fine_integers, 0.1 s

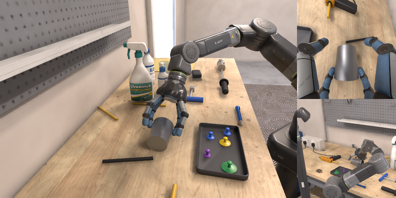R 506 -222 965, 58 31 -75, 18 -95 -25, 110, tips 0 -69 147, 69 0 146, 1 57 147, -56 -2 147. Camera 781 216 1332, -42 -78 -46, -86 50 -6
50559,-22210,96523,-26872,-1338,-9186,10968,0,-6911,14654,6877,0,14649,147,5656,14738,-5643,-170,14736

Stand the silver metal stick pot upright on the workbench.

49119,-22986,96822,-26886,-1060,-9152,9505,0,-6905,14654,6855,0,14661,-16,5183,14728,-5182,9,14728
